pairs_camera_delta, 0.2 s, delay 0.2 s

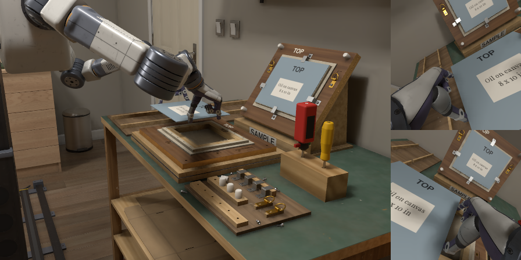R 34 -40 1357, -7 90 44, 90 -14 42, 64, tips 16 -9 122, 15 97 126, 7 43 75, -10 40 66, -21 39 60. L -83 -111 1582, 8 99 14, -89 14 -43, 69, tips 12 9 123, 15 -107 123, 7 -43 75, -10 -40 66, -22 -39 60. Base. Camera 493, 0 -95 -30

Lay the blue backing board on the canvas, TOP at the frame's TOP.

R: position x=+1 y=+2 z=-4 rotation rx=+0.6 ry=-0.4 rz=+0.2 grip=-1 thumb thumb_x=+3 thumb_y=+0 thumb_z=+0 index index_x=+2 index_y=-2 index_z=+1 middle middle_x=+0 middle_y=+0 middle_z=+0 ring ring_x=+0 ring_y=+0 ring_z=+0 little little_x=+1 little_y=+0 little_z=-1 | L: position x=+3 y=+1 z=-8 rotation rx=+0.3 ry=+0.1 rz=+0.1 grip=+1 thumb thumb_x=+5 thumb_y=+0 thumb_z=+0 index index_x=+3 index_y=-5 index_z=-3 middle middle_x=+0 middle_y=+0 middle_z=+0 ring ring_x=+0 ring_y=+0 ring_z=-1 little little_x=+0 little_y=+0 little_z=+0 | base forward=-2 left=-87 turn_left=+0.0
